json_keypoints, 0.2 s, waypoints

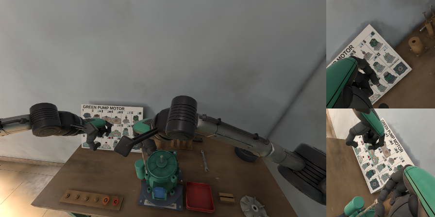R 331 100 374, 0 11 -99, 71 70 8, 0, tips 18 35 106, 19 55 108, 7 44 67, -10 41 59, -21 40 54. L 388 281 317, 1 -1 -100, -99 15 -1, 21, tips 17 -22 106, 17 -72 107, 7 -43 74, -10 -40 66, -21 -39 60. Base. Camera 98 10 694, 82 9 -57, 11 -99 0
{"right": {"points": [330.7, 87.0, 493.0, 323.5, 93.3, 373.0, 337.7, 107.4, 374.6], "thumb": [17.7, 35.2, 106.1], "index": [18.7, 54.7, 107.7], "middle": [6.6, 43.7, 66.6], "ring": [-10.4, 41.5, 59.1], "little": [-21.2, 40.3, 53.9]}, "left": {"points": [387.7, 281.7, 436.6, 368.3, 284.0, 316.5, 408.6, 277.9, 316.8], "thumb": [16.5, -21.6, 106.1], "index": [16.7, -71.6, 107.3], "middle": [6.7, -43.1, 73.7], "ring": [-9.9, -40.3, 66.2], "little": [-21.4, -39.4, 59.6]}, "base": [0.0, 0.0, 0.000]}

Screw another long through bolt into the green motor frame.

{"right": {"points": [332.7, 87.3, 487.6, 324.5, 93.5, 367.6, 338.7, 107.6, 369.0], "thumb": [18.5, 37.9, 105.3], "index": [19.7, 51.5, 105.2], "middle": [6.6, 43.7, 66.7], "ring": [-9.8, 41.6, 59.4], "little": [-21.2, 40.4, 53.4]}, "left": {"points": [387.6, 281.4, 436.7, 368.0, 283.8, 316.5, 408.9, 277.6, 316.8], "middle": [6.7, -43.9, 73.2], "ring": [-9.9, -40.0, 65.5], "little": [-20.9, -39.5, 59.0]}, "base": [-0.2, 0.1, 0.000]}
